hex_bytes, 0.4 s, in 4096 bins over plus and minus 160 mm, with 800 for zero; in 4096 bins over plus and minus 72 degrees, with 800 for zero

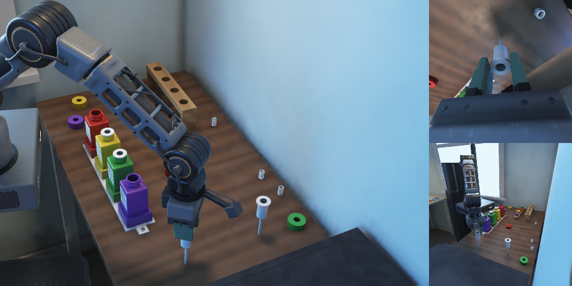R -17 855 807, 1 100 0, -23 0 -97, 30. Base. Camera 1728, 3 62 79, 100 -5 0

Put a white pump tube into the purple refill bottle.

7D67DE6AC800800800BA3800800800
